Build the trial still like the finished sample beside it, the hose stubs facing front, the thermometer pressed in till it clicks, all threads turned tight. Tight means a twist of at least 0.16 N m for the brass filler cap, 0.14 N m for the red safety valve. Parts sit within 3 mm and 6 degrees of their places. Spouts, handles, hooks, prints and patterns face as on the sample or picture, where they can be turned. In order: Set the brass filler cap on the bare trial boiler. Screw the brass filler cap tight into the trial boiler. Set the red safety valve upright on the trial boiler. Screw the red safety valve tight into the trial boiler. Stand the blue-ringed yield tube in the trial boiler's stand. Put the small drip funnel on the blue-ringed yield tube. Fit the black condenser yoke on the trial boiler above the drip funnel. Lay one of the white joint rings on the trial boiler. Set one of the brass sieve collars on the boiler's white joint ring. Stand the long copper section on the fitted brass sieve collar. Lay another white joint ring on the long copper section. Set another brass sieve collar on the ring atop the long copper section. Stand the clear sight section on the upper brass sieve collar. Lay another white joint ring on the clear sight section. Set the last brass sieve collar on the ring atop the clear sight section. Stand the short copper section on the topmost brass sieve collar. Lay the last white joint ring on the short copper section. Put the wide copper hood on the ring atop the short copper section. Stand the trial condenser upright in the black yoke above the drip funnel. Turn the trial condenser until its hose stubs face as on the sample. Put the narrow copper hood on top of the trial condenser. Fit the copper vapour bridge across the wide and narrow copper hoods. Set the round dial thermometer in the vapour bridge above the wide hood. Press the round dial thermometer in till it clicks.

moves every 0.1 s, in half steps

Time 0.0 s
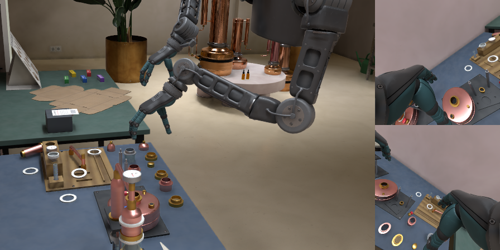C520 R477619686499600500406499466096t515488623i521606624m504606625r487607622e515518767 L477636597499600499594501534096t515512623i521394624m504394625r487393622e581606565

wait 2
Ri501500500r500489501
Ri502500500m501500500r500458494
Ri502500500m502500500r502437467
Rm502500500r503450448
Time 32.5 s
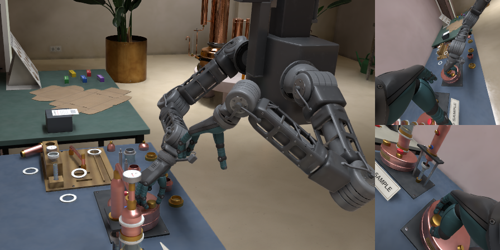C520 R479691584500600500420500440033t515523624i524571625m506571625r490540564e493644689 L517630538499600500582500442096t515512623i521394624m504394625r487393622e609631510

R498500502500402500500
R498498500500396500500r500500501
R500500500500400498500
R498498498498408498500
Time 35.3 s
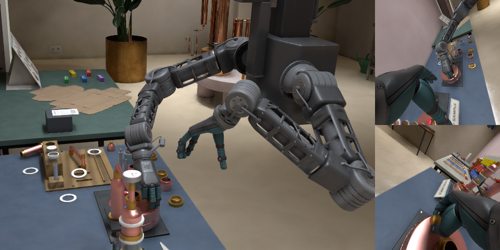C520 R479691584500600501529501404021t515529624i524565625m506564625r490541557e479623692 L517630538499600500582500442096t515512623i521394624m504394625r487393622e609632510

R502500502498580500500r500501499e522548541
R504500502498582500500
R502502500500584500500e531554515
R502500500500586500500r500501499
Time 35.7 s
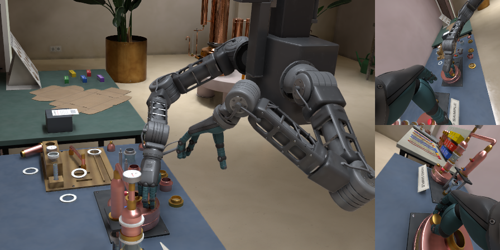C520 R479691584500600500472500404021t515529624i524565625m506564625r490542557e483632698 L517630538499600500582500442096t515512623i521394624m504394625r487393622e609632510

R502500500500596500500
R502502498500608500500
R502500498500604500500e540548443
R502500498502590502500t502513497m500494498
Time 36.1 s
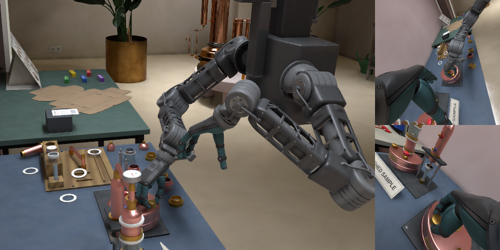C520 R479691584500600499417500445021t515529624i524565625m506564625r490543556e492643692 L517630538500600500582500442096t515512623i521394624m504394625r487393622e609632510

R502500498502560502500t501506499i499497499m500497499
R502500498502528502500t501500500i500501500m500501500
R500500500502508500500t501498500i500503500m500502500
Rt501496500i500505500m500504500
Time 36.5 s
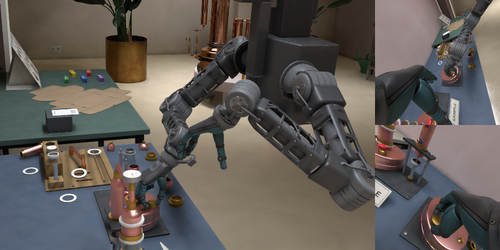C520 R479691584500600500407500462026t514526624i524567625m506566625r490543556e495646685 L517630538499600500582500442096t515512623i521394624m504394625r487393622e609632510

hold
Ri500501500m500503500r500500501
Rt500498500i500500501m500502500r500499505
Rm500502500r500497506
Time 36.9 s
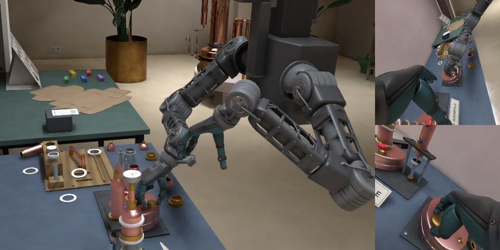C520 R479691584500600500407500462032t515523624i524570625m506570625r490542559e495646685 L517630538499600500582500442096t515512623i521394624m504394625r487393622e609632510

R500500500500484500500i500501500r500498507
R500500500500460500500r500499505
R498500502500434500500e470472549
R498500502500412500500r500500502
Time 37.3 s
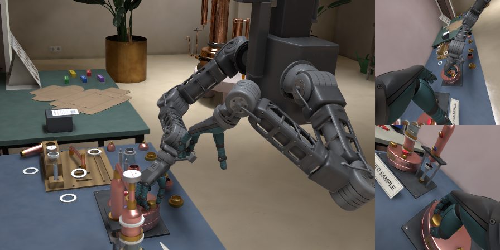C520 R479691584500600501425500434033t515523624i524571625m506571625r490540565e492643690 L517630538499600500582500442096t515512623i521394624m504394625r487393622e609632510

R498500502500400500500
R500500500498400500500e459442536
R500498500498404498500
R498498498498412498500
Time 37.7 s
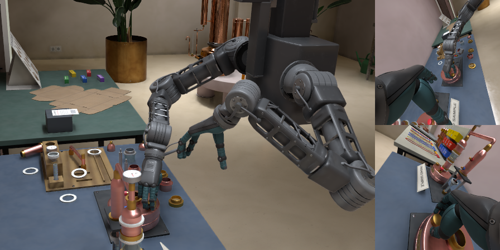C520 R479691584499600500484500401033t515523624i524571625m506571625r490540566e484632698 L517630538499600500582500442096t515512623i521394624m504394625r487393622e609632510

R496498498500418498500
R500500498500420498500
R500498498498420500500
R500500500498416500500
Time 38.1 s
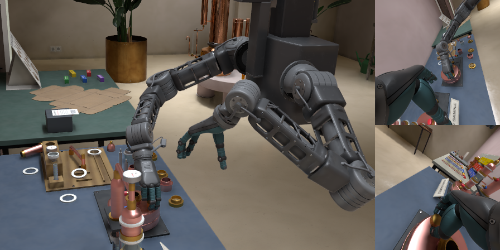C520 R479691584499600500539500408033t515523624i524571625m506571625r490540566e481626693 L517630538499600500582500442096t515512623i521394624m504394625r487393622e609632510

R500500500500406500500
R502500498500398500500
R502498496500396500500
R500498496500396500500
